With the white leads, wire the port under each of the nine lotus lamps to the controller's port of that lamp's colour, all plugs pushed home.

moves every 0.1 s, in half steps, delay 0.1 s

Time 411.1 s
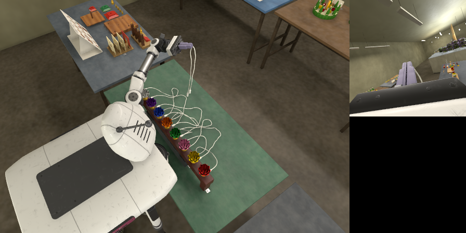C555 R511708506584467458459513409001e435749447

R507504488
R515508474500502500500
R523514455498508499500
R532520440496514500500
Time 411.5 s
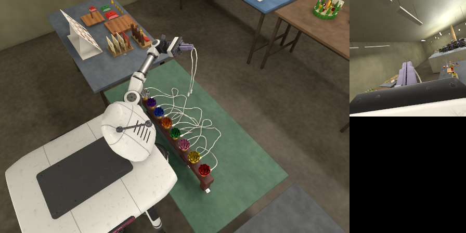C555 R513709503584467457459513410001e432749447

R539524430493522501500e486506497
R540526429489530503500
R538524436489534508500
R531520444487536511500
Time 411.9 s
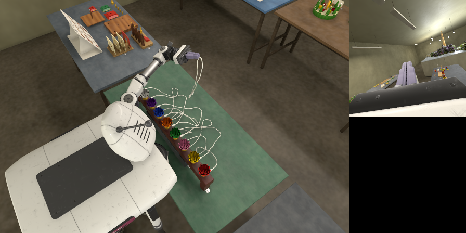C555 R521714489577465447445508417001e429751446

R528518449488534514500e532498513
R525516455489534515500e535494511
R524514456491534516500e538492510
R527516456493534517500
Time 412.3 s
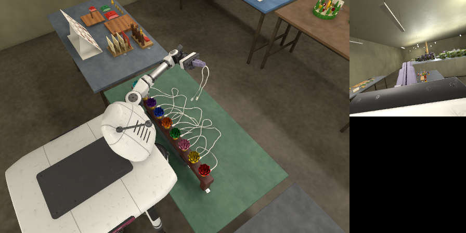C555 R528718477562466430424493436000e438751449

R529518452495532518500
R531520444495532518500
R536524431496534516500e535500508
R543528419496532516500e533496507
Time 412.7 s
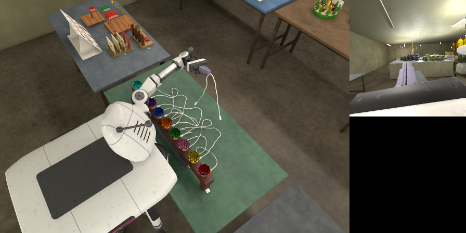C555 R534722467550469419413481454000e443751451

R549530413498528515500e530490503
R549532408502524513500e529492502
R550532407505518512500e524494502
R549532408506514510500e522494501
